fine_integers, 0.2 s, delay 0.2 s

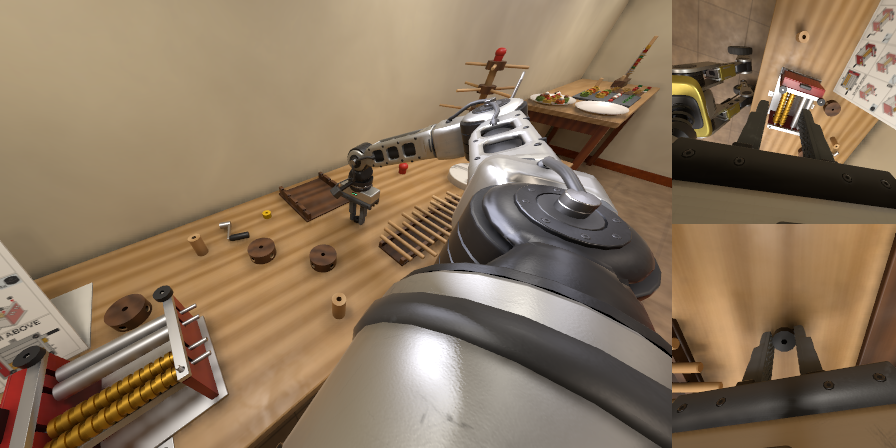R 371 -542 856, 0 0 -100, 100 -6 0, 25. L 359 215 1267, 0 0 -100, 98 -17 0, 37. Base. Head -52 42. Camera 91 -66 1325, 45 -59 -67, -79 -61 0
37059,-54217,85569,-22848,-21483,-14,2525,35907,21475,126686,24061,20188,37,3681,0,0,0,-9148,7345

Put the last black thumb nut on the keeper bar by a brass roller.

37031,-54234,86484,-22859,-21485,-22,25,35902,21477,126684,24061,20189,37,3681,-1,4,2,-9134,7345
